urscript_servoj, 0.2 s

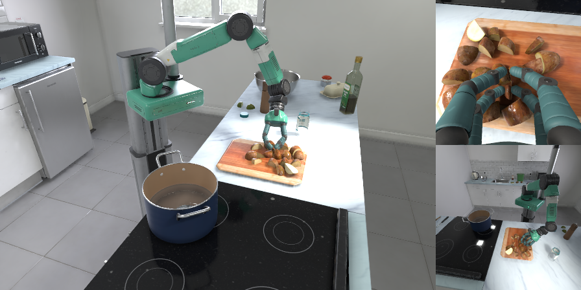R joints -48 58 94 121 -52 55, 524 257 41, 45 -52 -73, -75 -66 0, 4, tips 18 -9 147, 18 10 147, -18 12 147, -18 -14 147. Torso joints 924. Camera 1218 -558 678, -68 52 -51, 61 79 -1
servoj([-0.8323, 1.0159, 1.6482, 2.1102, -0.9120, 0.9549])
rq_move(248)
set_thumb([0.018, -0.009, 0.147])
set_index([0.018, 0.010, 0.147])
set_middle([-0.018, 0.012, 0.147])
set_ring([-0.018, -0.014, 0.147])
set_torso([0.924])

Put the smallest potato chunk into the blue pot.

rq_move(254)
set_thumb([0.018, -0.004, 0.147])
set_index([0.018, 0.005, 0.147])
set_middle([-0.018, 0.012, 0.146])
set_ring([-0.018, -0.015, 0.147])
